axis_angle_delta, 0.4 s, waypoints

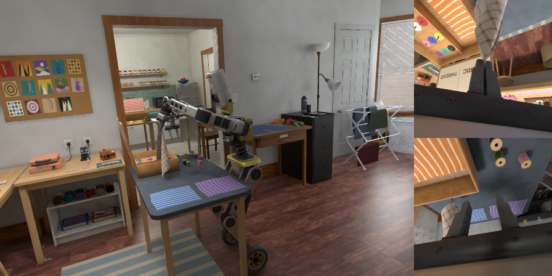R 380 -245 1030, -1 50 -86, -100 -3 0, 40. L 525 -33 1138, 33 -27 -90, 64 77 0, 2. Base. Camera 817 1611 1416, -35 -91 -21, -93 37 -7

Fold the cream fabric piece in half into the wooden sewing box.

right position: 0.0 0.0 0.0; rotation: 0.91 0.41 0.03 0.7
left position: -2.2 2.1 -6.7; rotation: 0.10 0.91 0.41 0.2; gripper: 0.0
base: 0.1 0.0 0.0
